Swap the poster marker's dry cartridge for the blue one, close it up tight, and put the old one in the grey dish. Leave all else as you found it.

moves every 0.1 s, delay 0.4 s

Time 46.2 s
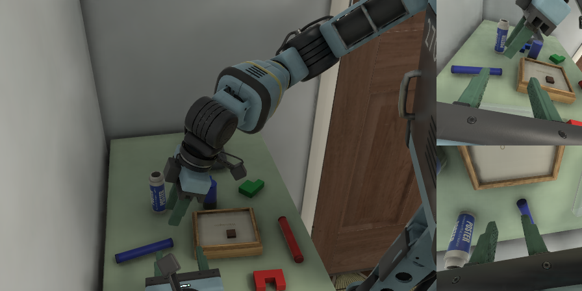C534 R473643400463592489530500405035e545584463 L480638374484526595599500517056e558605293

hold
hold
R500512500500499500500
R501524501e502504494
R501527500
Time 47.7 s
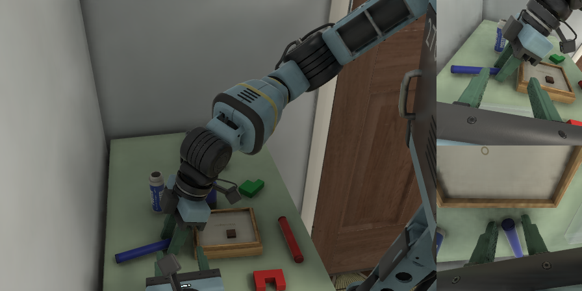C534 R472655396464592485540500408028e545585456 L480638374484526595599500517056e558605293

R499480502500502498500
R499459503501504497500
R500457505502509494500
R501469509503514490500
R502476510503515489500
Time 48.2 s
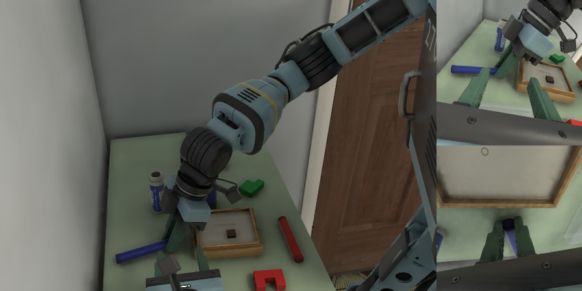C534 R473653396465592485538500408016e545585458 L480638374484526595599500517056e558605293

R501477509503515489500
R502479509502516489500
R502479509501516488500e489485493
R502479509500516488500e490485495
R502479509500515489500
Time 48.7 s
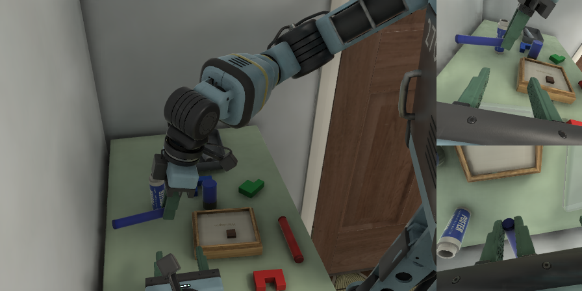C534 R473635401478597496516500401016e540578457 L480638374484526595599500517056e558605293

R502478508499515489500
R502479508499516489500
R502480507498516489500
R502481507497515489500
R501482507496515489500
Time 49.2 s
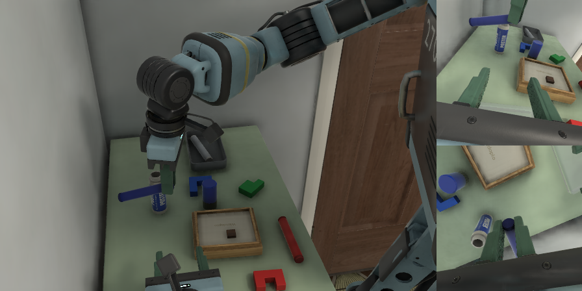C534 R474623406499600500486500401016e535570454 L480638374484526595599500517056e558605293

R501483507496515489500
R501484507495515490500
R500486506495516491500
R499486506494516491500
R499487506494515491500
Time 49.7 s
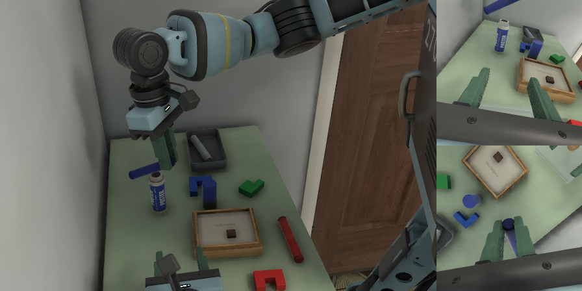C534 R475613410518598492458500409016e532564452 L480638374484526595599500517056e558605293

R499489506493515491500
R499489506492516491500
R498490507492516492500
R498492507492515493500
R498493506491515493500
